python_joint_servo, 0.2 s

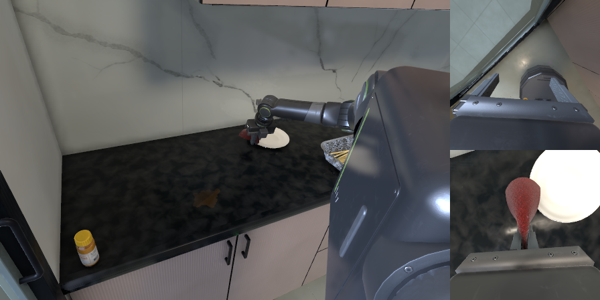R joints -5 60 79 47 -65 49, 394 -670 892, 19 -28 -94, -82 -57 0, 7. L joints 5 1 85 1 -90 1, 425 234 754, 0 0 -100, 0 -100 0, 110. Torso joints 828. Camera 227 294 1512, 24 -78 -57, -94 -34 8
right.servo_j([-0.092, 1.048, 1.375, 0.812, -1.143, 0.849])
right.gripper.move(0.007)
left.servo_j([0.092, 0.019, 1.486, 0.020, -1.575, 0.021])
left.gripper.move(0.110)
torso.move(0.828)

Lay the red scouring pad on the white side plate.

right.servo_j([-0.090, 1.098, 1.207, 0.926, -1.045, 0.695])
right.gripper.move(0.006)
